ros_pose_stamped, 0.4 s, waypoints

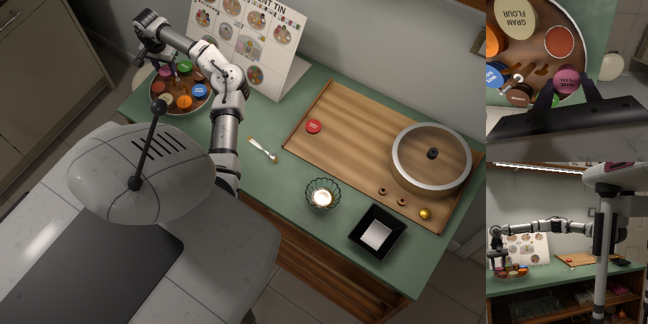R 619 532 59, 1 -1 -100, -27 96 -1, 49. Base. Camera 45 -337 1312, 31 32 -89, 58 -81 -9
pose: {position: {x: 0.6188, y: 0.5317, z: 0.0592}, orientation: {x: -0.135, y: 0.991, z: -0.006, w: 0.002}}
gripper: {position: 0.0488}
base: {forward: 0.0000, left: 0.0000, turn_left: 0.000}

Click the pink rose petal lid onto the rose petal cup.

pose: {position: {x: 0.6190, y: 0.5318, z: 0.0461}, orientation: {x: -0.135, y: 0.991, z: -0.006, w: 0.003}}
gripper: {position: 0.0370}
base: {forward: -0.0002, left: -0.0001, turn_left: 0.000}
